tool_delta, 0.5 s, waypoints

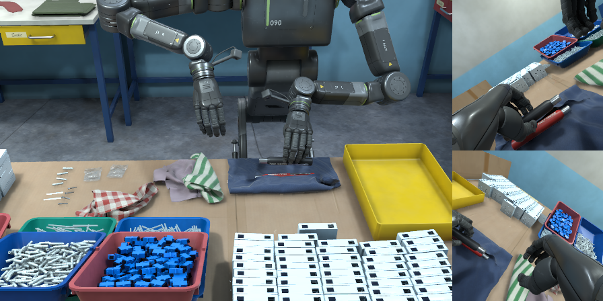R -25 646 1139, 15 99 -7, 12 -9 -99, 30, tips 15 24 124, 21 69 125, 4 69 125, -13 70 122, -27 72 109. L 164 738 1129, -17 87 -45, 6 47 88, 18, tips 16 -29 124, 21 -62 125, 4 -62 126, -13 -59 121, -28 -59 110. Base. Camera 808, -1 53 85, 100 1 0

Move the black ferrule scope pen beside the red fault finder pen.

R500500500500500500501t500500500i500500500m500500500r500500500l500500500 L500528523504500500485t499486497i499507497m499504498r500503499 B500500500
